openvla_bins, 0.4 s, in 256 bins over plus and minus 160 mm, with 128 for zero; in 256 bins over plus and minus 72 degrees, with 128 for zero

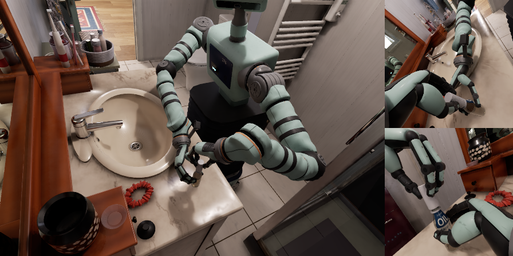R 12 159 667, 66 75 -7, -62 49 -61, 22, tips 18 22 104, 20 56 105, 6 56 105. L 26 107 610, -13 69 71, 87 43 -25, 11, tips 13 -27 104, 20 -51 105, 4 -52 104. Camera 632, 14 -69 -71

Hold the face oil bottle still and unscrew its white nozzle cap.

128 128 128 128 128 128 22 128 128 128 128 128 128 128 128 128 129 128 128 139 74 71 0 128 128 128 128 128 128 128 128 128
